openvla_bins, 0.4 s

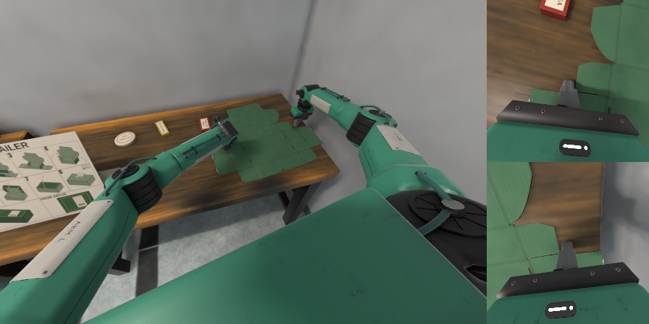R 296 -213 984, -5 50 86, 93 -28 22, 0. L -102 -87 884, -19 13 97, 93 -28 22, 0. Base. Head -24 52. Camera 1445, 0 -61 -79

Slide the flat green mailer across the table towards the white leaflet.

128 133 132 128 128 128 0 128 132 132 128 128 128 0 128 128 128 128 128
